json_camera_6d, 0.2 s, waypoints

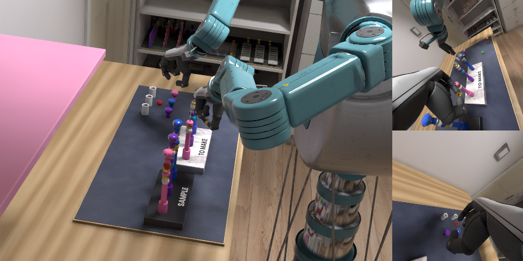R -64 -133 1842, -13 85 51, -66 -46 59, 16, tips 17 25 107, 17 69 108, 6 43 74. L 25 -12 1612, -12 85 51, 47 50 -72, 3, tips 18 -33 106, 18 -57 108, 7 -44 64. Base. Camera 939, 10 -87 -49
{"right": {"position": [-0.064, -0.133, 1.842], "rotation": [-0.735, 0.261, -0.625, -0.665, -0.457, 0.591], "gripper": 0.016, "thumb": [0.017, 0.025, 0.107], "index": [0.017, 0.069, 0.108], "middle": [0.006, 0.043, 0.074]}, "left": {"position": [0.025, -0.012, 1.612], "rotation": [0.872, -0.159, 0.463, 0.475, 0.503, -0.722], "gripper": 0.003, "thumb": [0.018, -0.033, 0.106], "index": [0.018, -0.057, 0.108], "middle": [0.007, -0.044, 0.064]}, "base": [0.000, 0.000, 0.000]}

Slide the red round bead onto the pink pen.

{"right": {"position": [-0.076, -0.129, 1.883], "rotation": [-0.838, 0.187, -0.513, -0.532, -0.495, 0.687], "gripper": 0.016, "thumb": [0.017, 0.026, 0.107], "index": [0.017, 0.069, 0.107], "middle": [0.006, 0.043, 0.074]}, "left": {"position": [0.001, -0.049, 1.628], "rotation": [0.850, -0.180, 0.495, 0.513, 0.496, -0.701], "gripper": 0.000, "thumb": [0.018, -0.034, 0.105], "index": [0.019, -0.054, 0.106], "middle": [0.007, -0.044, 0.064]}, "base": [0.000, 0.000, 0.000]}
